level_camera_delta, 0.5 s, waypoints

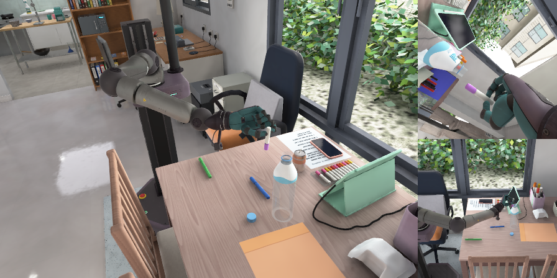R 146 431 703, 54 -7 -84, 84 -1 54, 2, tips 18 33 107, 19 56 108, 6 44 67, -10 42 59, -22 40 54. Camera 780, -4 53 85, 100 8 0

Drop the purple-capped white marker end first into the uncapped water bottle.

R557504494493498495498t499501499i500495497m500500497r500501498l500501498
